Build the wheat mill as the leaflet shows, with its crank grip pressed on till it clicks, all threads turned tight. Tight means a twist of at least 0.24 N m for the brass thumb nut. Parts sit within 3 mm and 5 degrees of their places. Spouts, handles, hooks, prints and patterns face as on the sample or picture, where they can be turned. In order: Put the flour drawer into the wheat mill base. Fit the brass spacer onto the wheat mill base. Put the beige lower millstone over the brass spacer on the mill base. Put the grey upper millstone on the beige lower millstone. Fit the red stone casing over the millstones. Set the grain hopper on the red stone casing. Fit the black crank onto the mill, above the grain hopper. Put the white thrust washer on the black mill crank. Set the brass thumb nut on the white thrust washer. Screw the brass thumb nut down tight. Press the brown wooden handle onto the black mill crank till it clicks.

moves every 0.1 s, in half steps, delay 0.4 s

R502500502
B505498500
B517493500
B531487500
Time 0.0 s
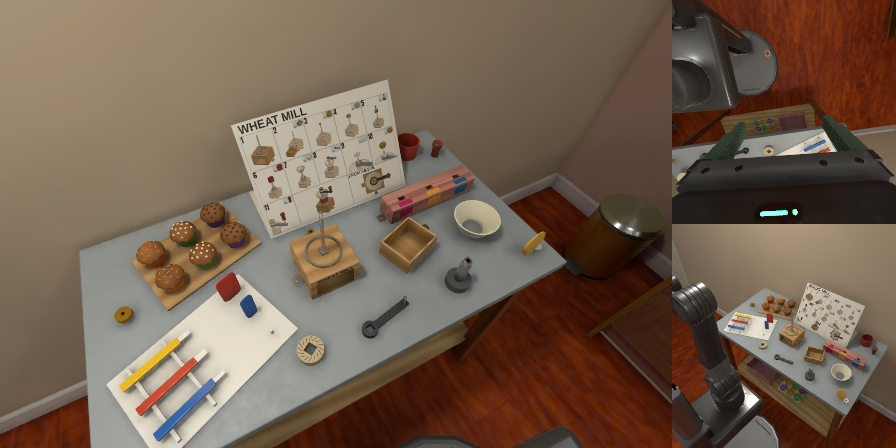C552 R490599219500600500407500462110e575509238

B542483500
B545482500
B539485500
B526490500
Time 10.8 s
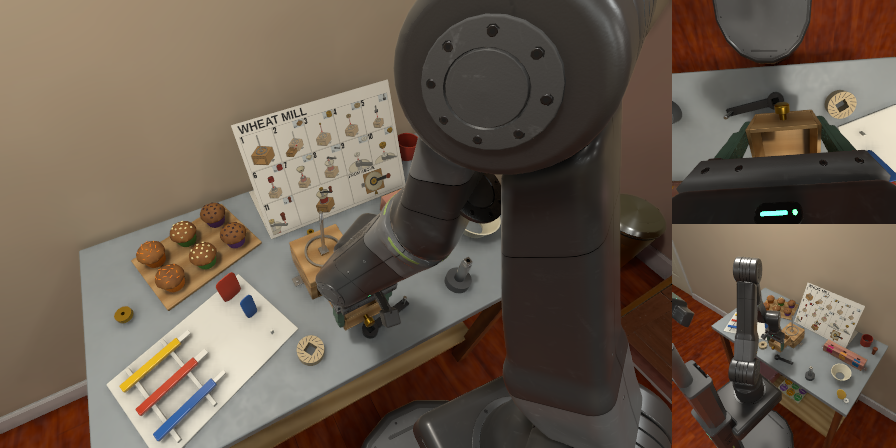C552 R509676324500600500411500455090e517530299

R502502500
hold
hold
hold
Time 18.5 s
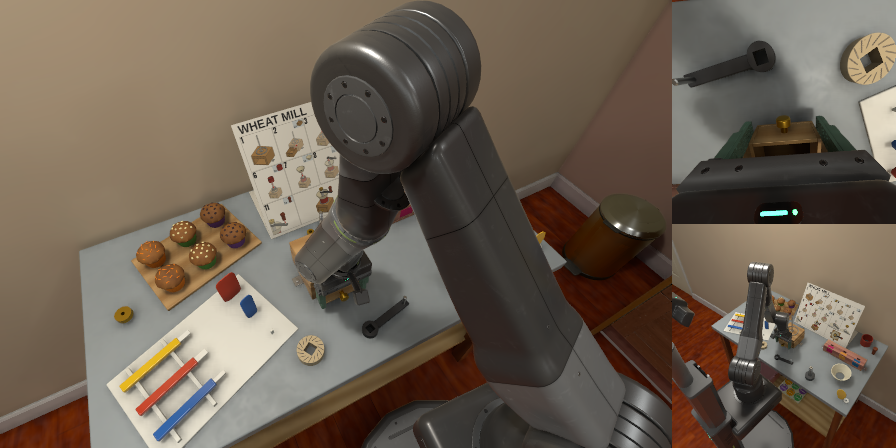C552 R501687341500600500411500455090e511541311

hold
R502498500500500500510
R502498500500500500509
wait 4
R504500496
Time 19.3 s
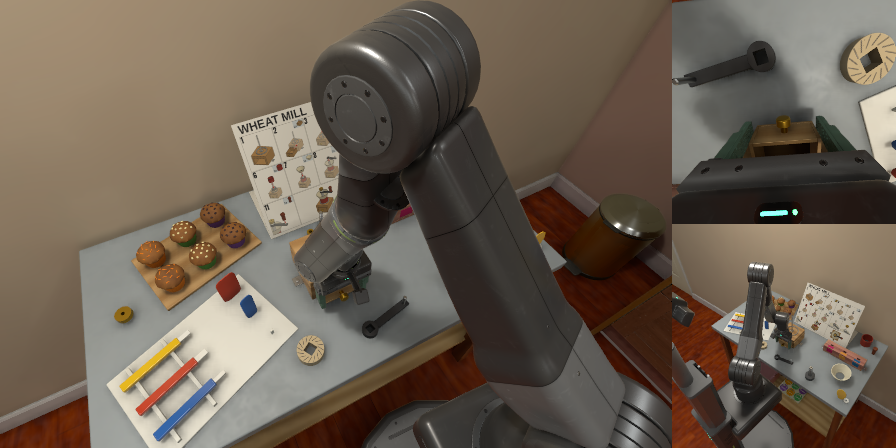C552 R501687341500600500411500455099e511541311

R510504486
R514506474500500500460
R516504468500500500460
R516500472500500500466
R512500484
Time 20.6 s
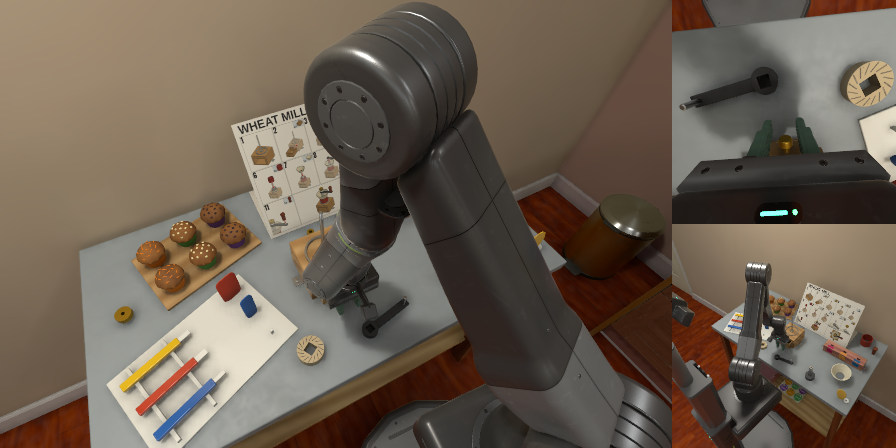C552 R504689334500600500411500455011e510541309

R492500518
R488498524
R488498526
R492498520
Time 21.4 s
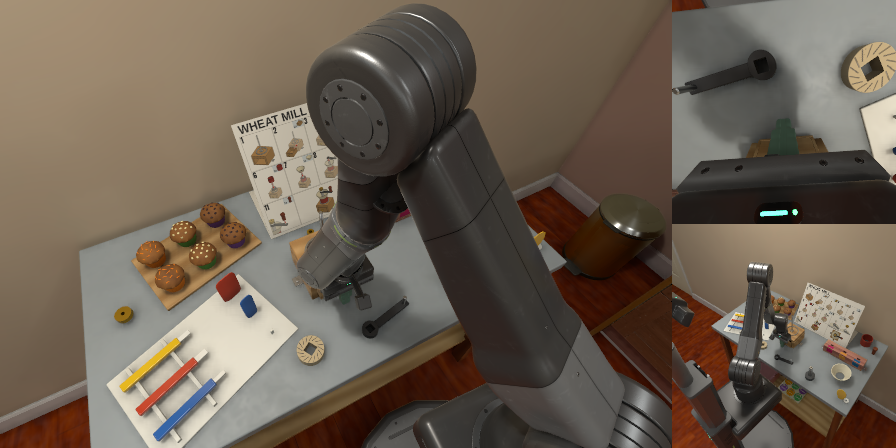C552 R501689340500600500411500455000e510542312

R502482498
R504464496
R504440494
R504418494
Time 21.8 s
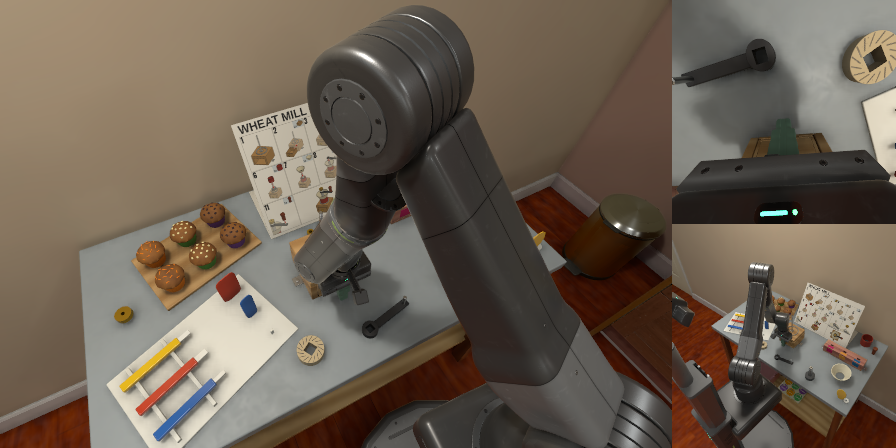C552 R501689341500600500411500455000e510542312

R506400492
R506394492498498500500
R504394496
R500394502498500498500
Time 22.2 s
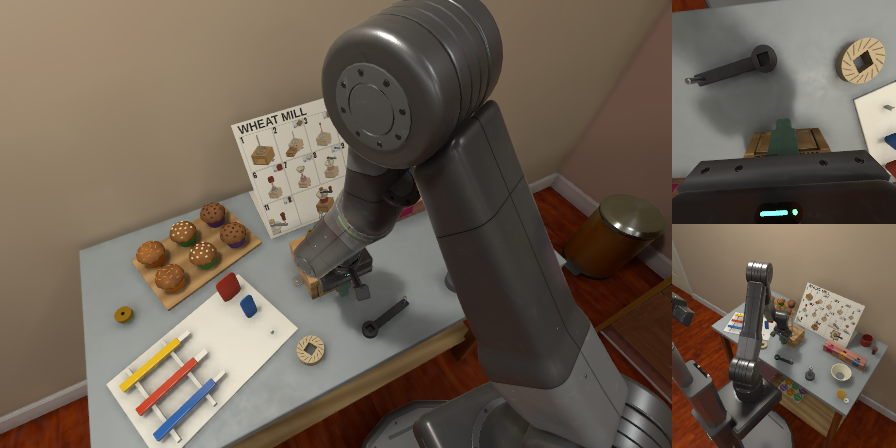C552 R501679341500600500411500455000e518533305

R498394508
R494396518496500498500
R486406536
R479420554498500498539
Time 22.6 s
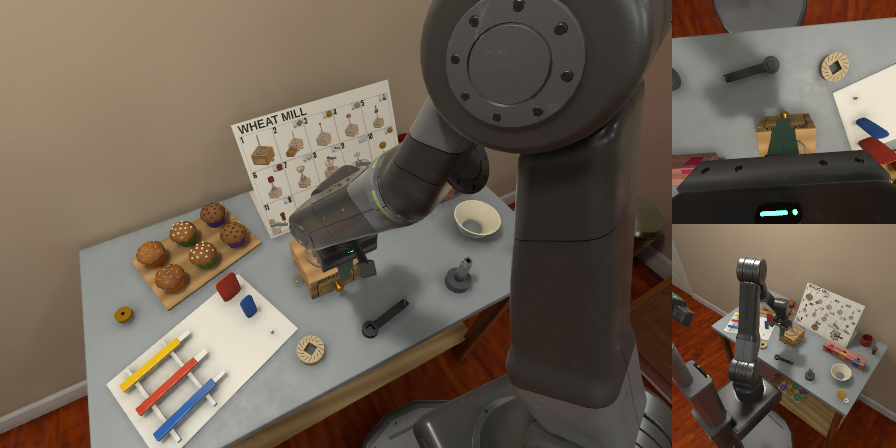C552 R501653340500600499411500454000e533521293

R469448572498500498500
R461476589496500498500
R459498597
R459512597498500498500
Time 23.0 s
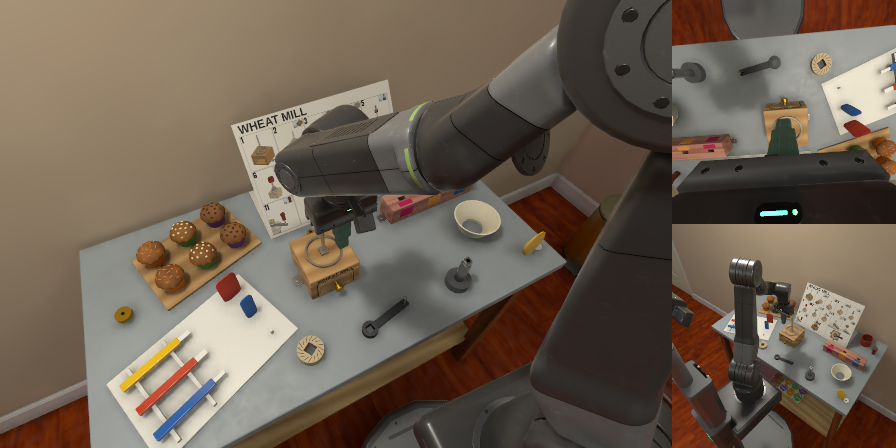C552 R499634345501600498411500454000e540517289

R461530591
R465548582498500500500
R473568566
R481584552500500500500
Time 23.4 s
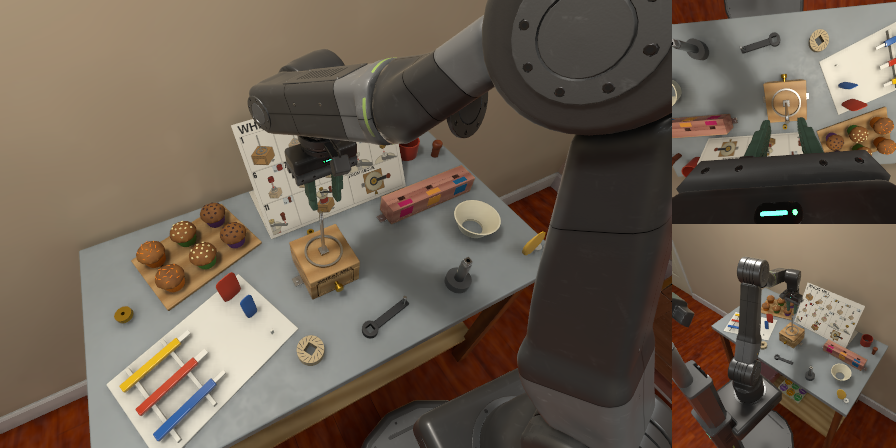C552 R490629365503600495411500454039e531525303

R484594536500500500500
R488600524
R494604516500500500500
R498602510
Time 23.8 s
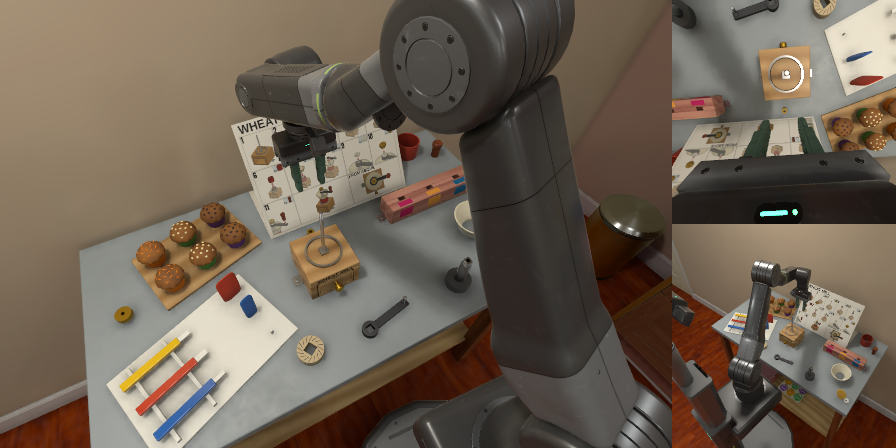C552 R483644383504600493411500454039e520539318

R500594506
R500580502
R500556500
R502534500
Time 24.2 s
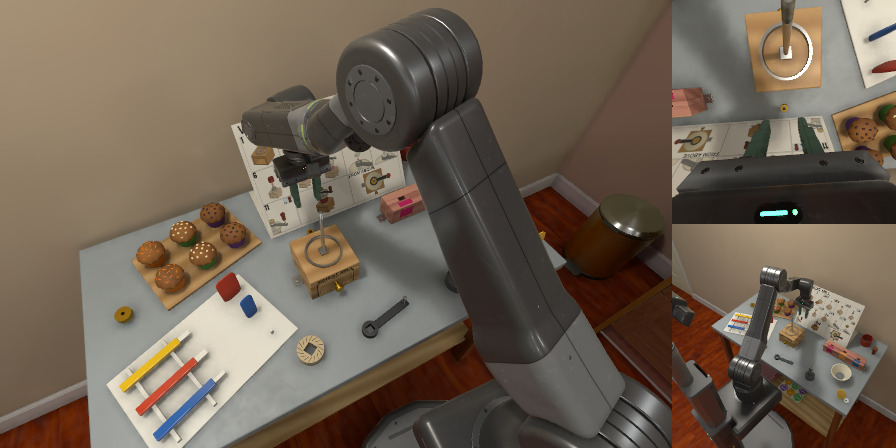C552 R481664387504600492411500454039e513552327

R502518498
R502508498
R502502498
R502500500
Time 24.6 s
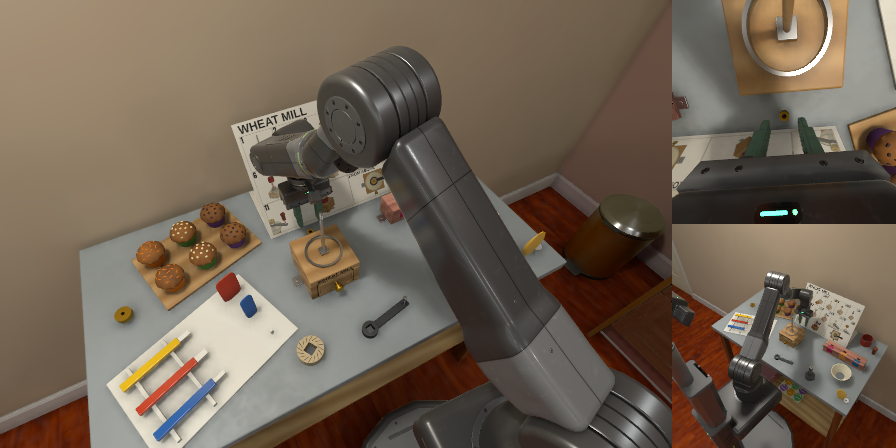C552 R480680388504600492411500454039e510560331

hold
hold
R502498498
hold
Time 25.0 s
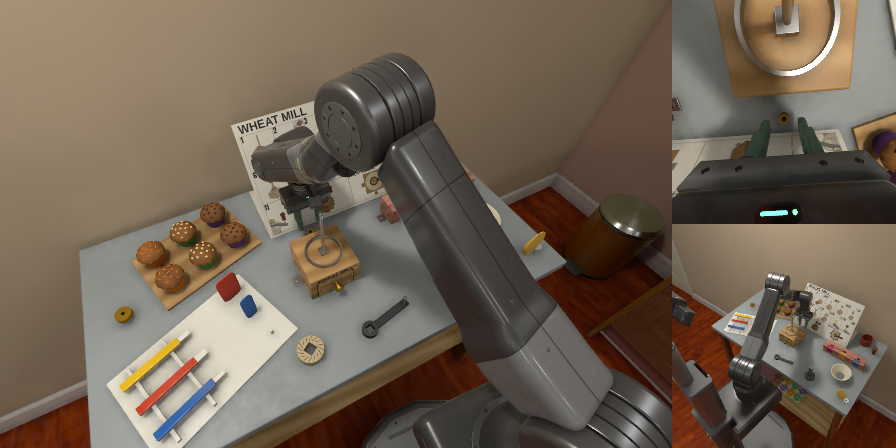C552 R480682388504600492411500454039e509561332

R502500498
R502510500
R502522500
R502536500
R502544500
R502538500
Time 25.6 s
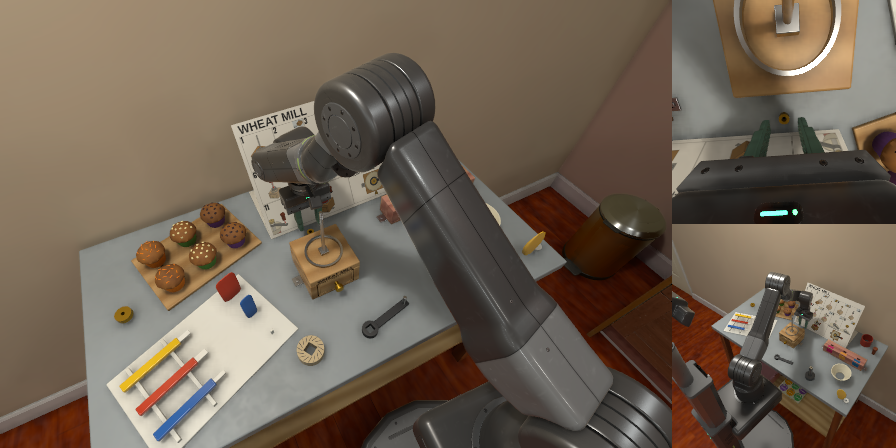C552 R480683388504600492411500454039e509562332

R502524498500500500461
R502510498
hold
hold
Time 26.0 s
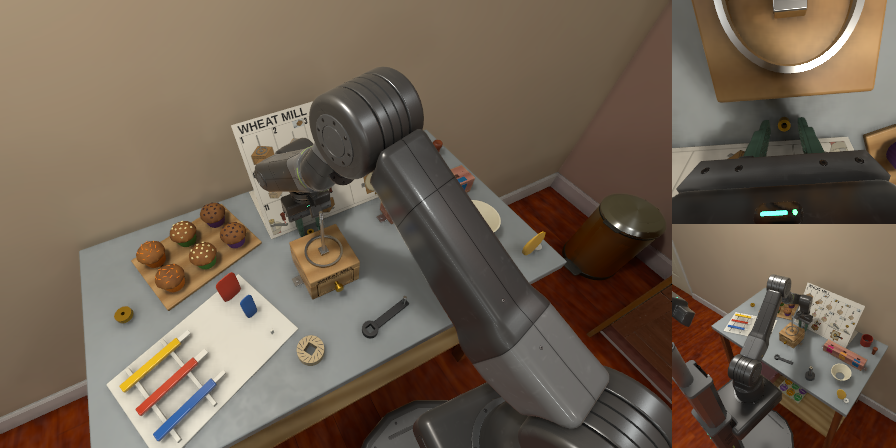C552 R480693388504600492411500454039e507567334

hold
hold
R502496500
R504484500
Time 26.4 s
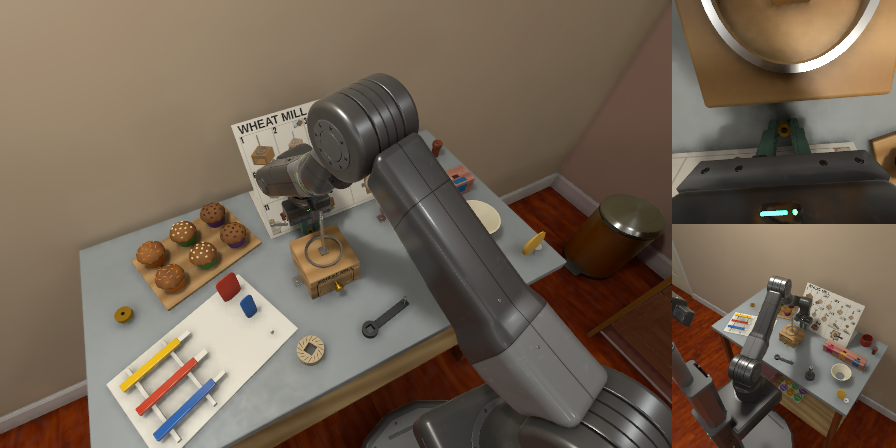C552 R480694388504600492411500454016e507568335

R510470500
R536464498500506500500
R562468499500516500500
R568480501500536500500
R562490499500556500500
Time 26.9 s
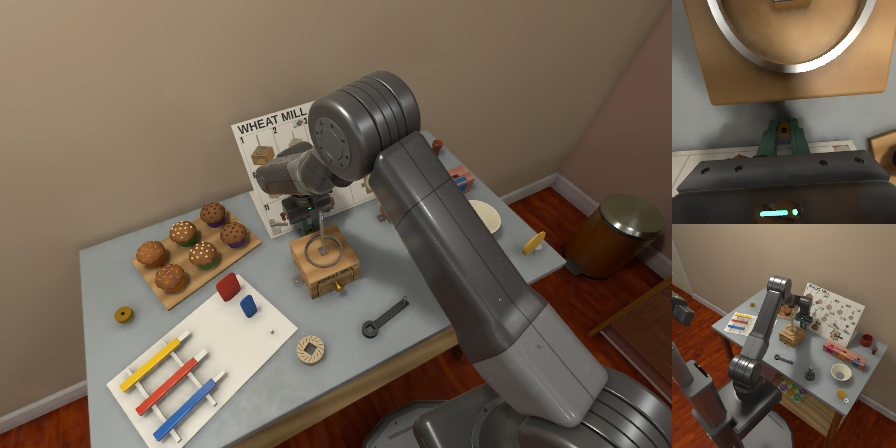C552 R482690388504600492411500455016e508566334

R552498499500564500500
R548502499500566500500
R548508501500566500500
R548516499500562500500
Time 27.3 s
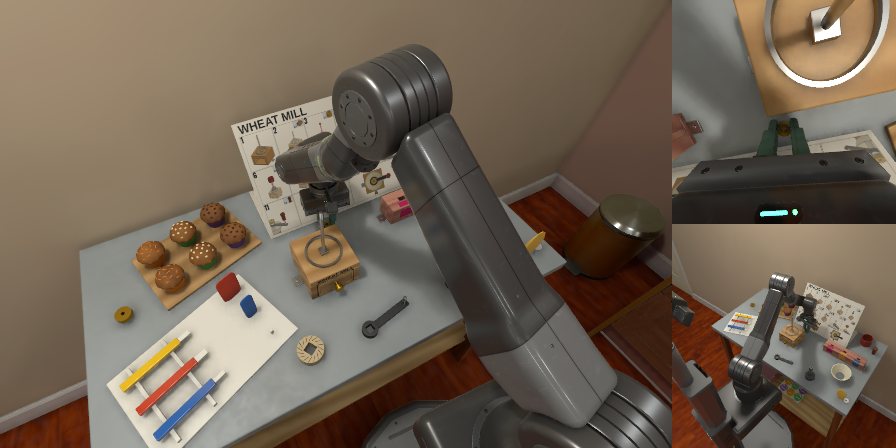C552 R494686388502600492402500479016e516559335

R536524500500544500500
R518526500500524500500
R506518500
R502506498
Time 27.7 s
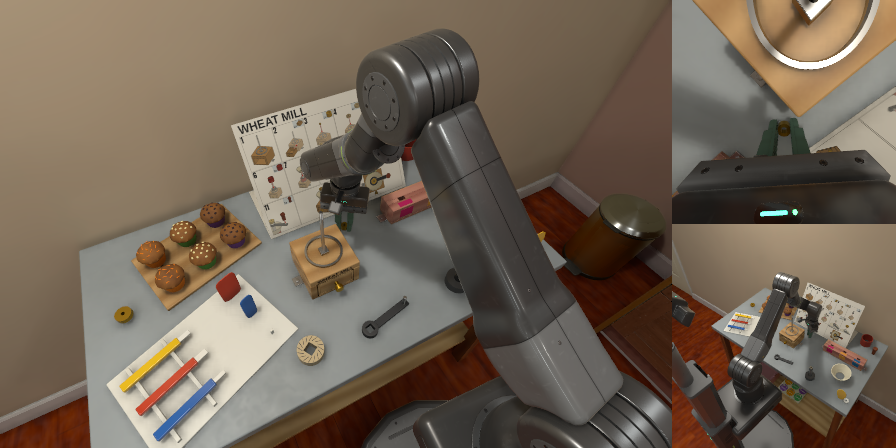C552 R506689389497600492405500532016e522557338

R500498498500500500500
hold
R500500498
R502504498
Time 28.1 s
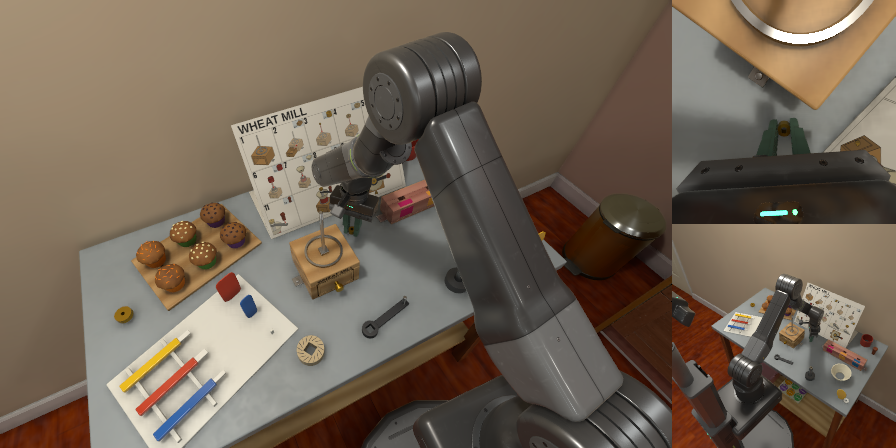C552 R507692389497600492408500538016e523559340

R502506498500500500523
hold
R500500500
hold
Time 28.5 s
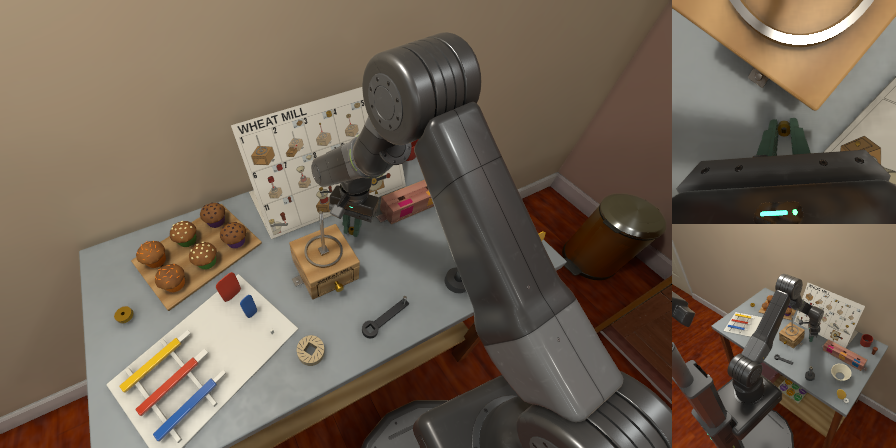C552 R507693389497600492408500539016e522559340

hold
R502498498
R502498498498502502500
R500496498488516506500
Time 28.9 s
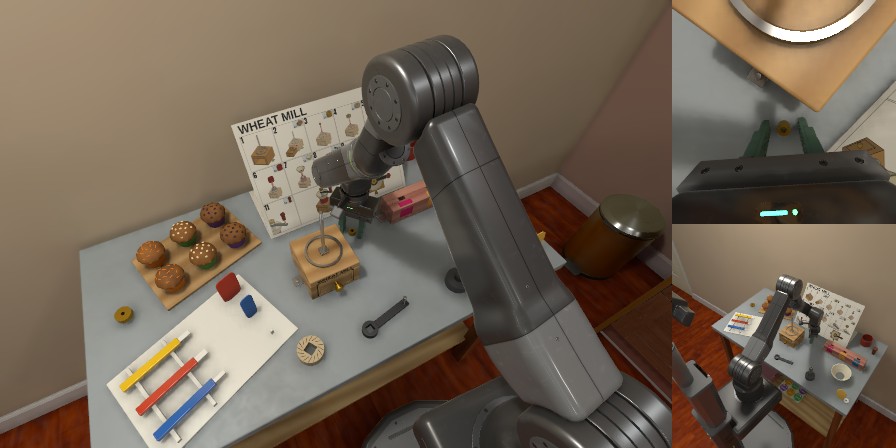C552 R507693389497600492408500539039e522560340

R498494498478530512500
R500494500474536516500
R500494500474538518500
R500494498474538520500
R498492498476538522500
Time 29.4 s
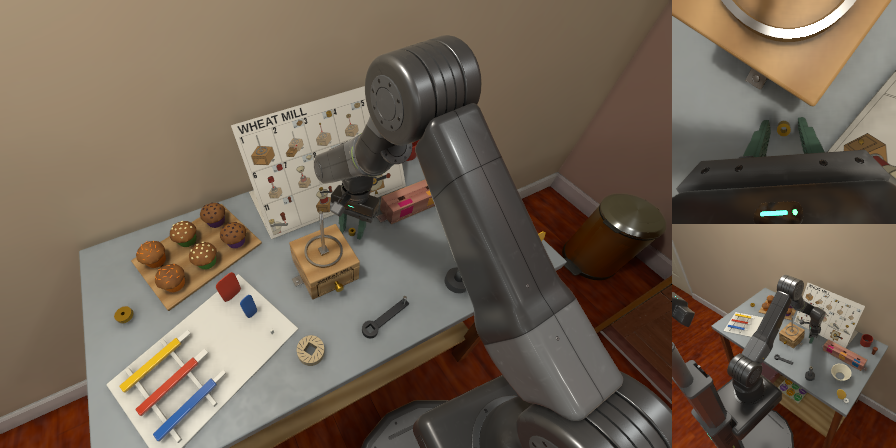C552 R507693389489598482415500552039e525561343

R498492500478538524500
R500494500480534524500
R502496498488520514500
hold
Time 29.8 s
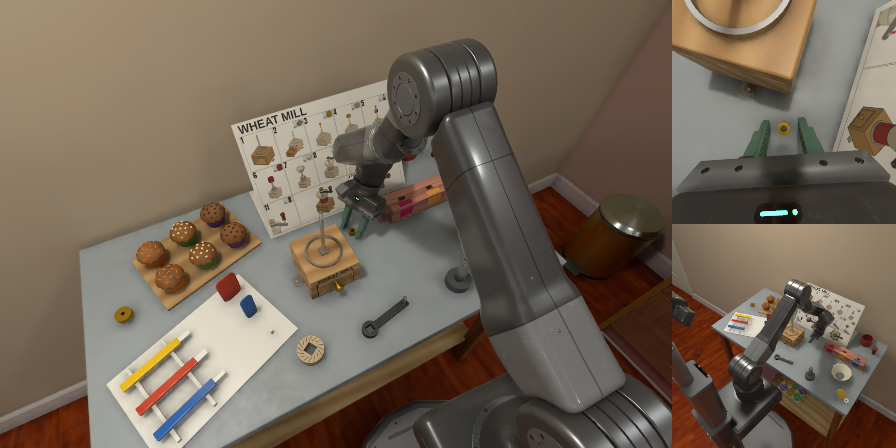C552 R506692389470591471431500572039e533564349

R500498498500502502500
hold
R502498498500500500500
R500498498
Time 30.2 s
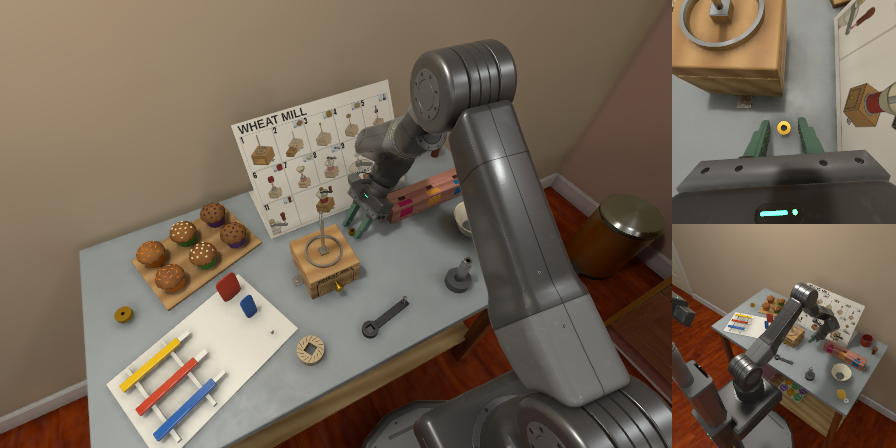C552 R506691389455584469443500582039e538566352

hold
R500504498
R500508498500500500461
hold
hold
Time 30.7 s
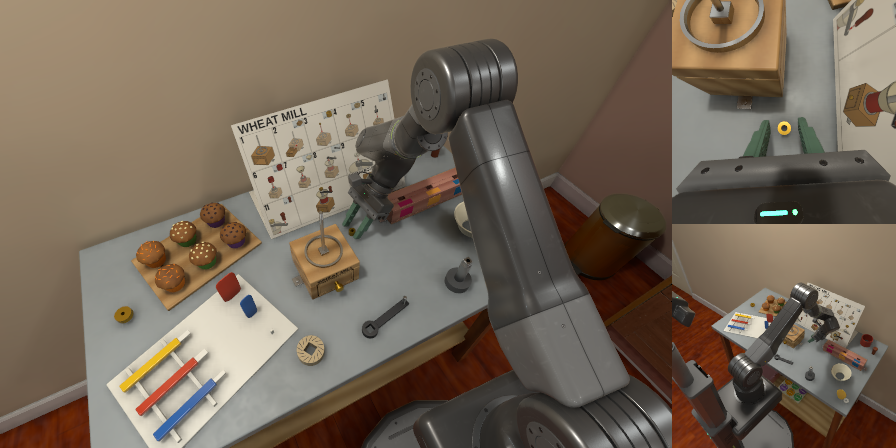C552 R506691389455584469444500583039e538566352

hold
hold
hold
R502496498
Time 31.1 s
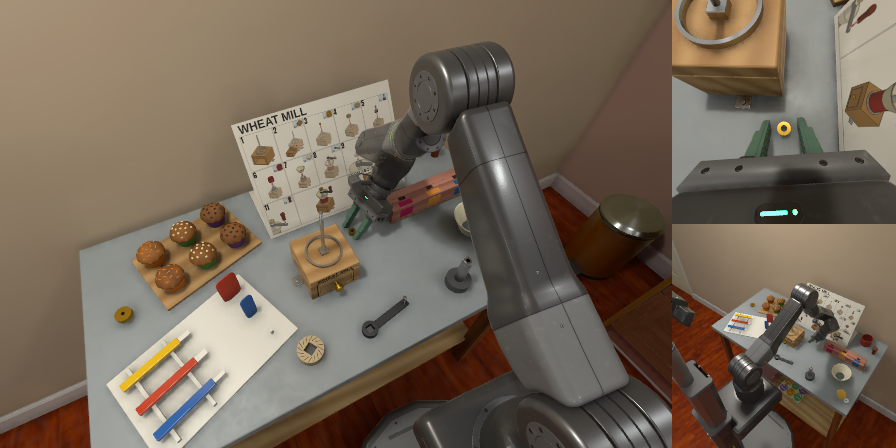C552 R506692389455584469444500583018e538567352

R502482498
R500464498
R498436496500498500500
R498414492500496500500
R492398484500492500500
